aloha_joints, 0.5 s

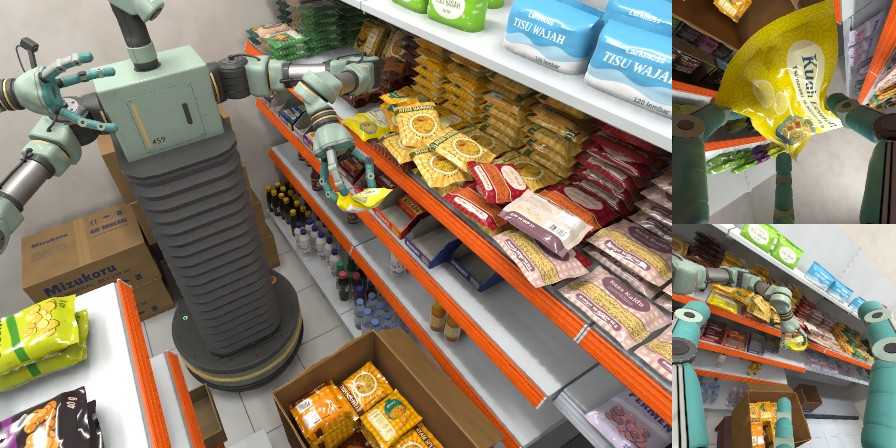R joints 70 41 6 143 -96 86 -85, 283 -112 1409, 26 96 -7, 97 -26 3, 142, tips 0 -82 147, 71 41 147, -71 41 147. L joints 89 60 -73 120 -148 89 119, 585 275 1173, 74 -9 -66, 12 99 0, 78, tips 0 53 147, 38 -23 147, -38 -22 147. Torso joints 431. Camera 1256 -80 1764, -67 32 -67, 48 88 -7
[1.554, 1.043, -1.278, 2.098, -2.578, 1.554, 2.072, 0.55, 0.000, 0.053, 0.147, 0.038, -0.023, 0.147, -0.038, -0.022, 0.147, 1.226, 0.712, 0.105, 2.495, -1.674, 1.508, -1.478, 1.00, 0.000, -0.082, 0.147, 0.071, 0.041, 0.147, -0.071, 0.041, 0.147, 0.431]

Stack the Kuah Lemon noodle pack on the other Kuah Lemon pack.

[1.459, 1.434, -1.097, 2.364, -2.148, 1.347, 1.931, 0.53, 0.000, 0.051, 0.147, 0.037, -0.021, 0.146, -0.037, -0.021, 0.147, 1.224, 0.713, 0.104, 2.493, -1.675, 1.508, -1.480, 1.00, 0.000, -0.082, 0.147, 0.071, 0.041, 0.147, -0.071, 0.041, 0.147, 0.431]
